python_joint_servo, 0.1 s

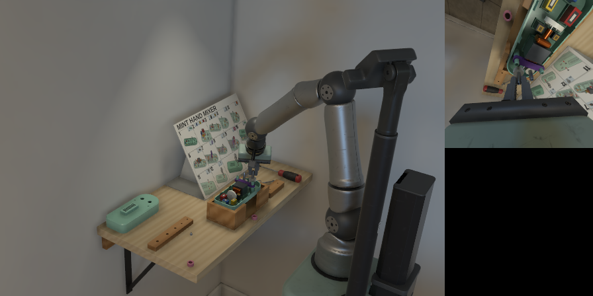R joints 23 9 9 124 -32 34 70, 454 -178 140, 19 -34 -92, 87 50 0, 10. Torso joints 528. Base. Camera -376 1331 1080, 48 -75 -44, -83 -55 4
arm.servo_j([0.409, 0.164, 0.151, 2.173, -0.564, 0.592, 1.228])
arm.gripper.move(0.010)
torso.move(0.528)
base.move(0.000, 0.000, 0.000)

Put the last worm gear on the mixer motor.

arm.servo_j([0.402, 0.179, 0.144, 2.181, -0.584, 0.574, 1.252])
arm.gripper.move(0.000)
